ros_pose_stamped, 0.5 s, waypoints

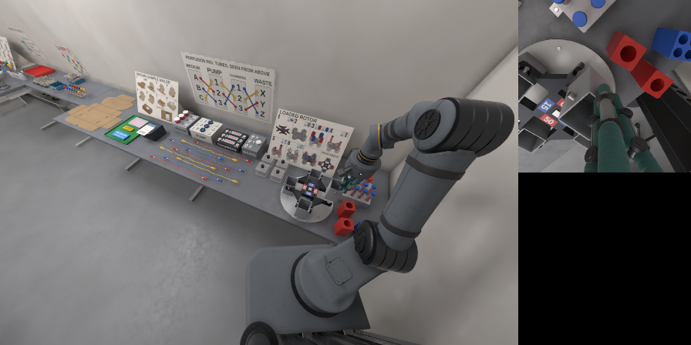R 402 -226 988, 0 0 -100, -47 -88 0, 8. Base. Camera 15 165 1632, 61 -3 -79, -5 -100 0
pose: {position: {x: 0.4024, y: -0.2263, z: 0.9885}, orientation: {x: 0.970, y: -0.244, z: 0.000, w: 0.002}}
gripper: {position: 0.0076}
base: {forward: 0.0000, left: 0.0000, turn_left: 0.000}

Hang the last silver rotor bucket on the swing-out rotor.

pose: {position: {x: 0.4032, y: -0.2267, z: 0.9511}, orientation: {x: 0.971, y: -0.240, z: 0.003, w: -0.008}}
gripper: {position: 0.0000}
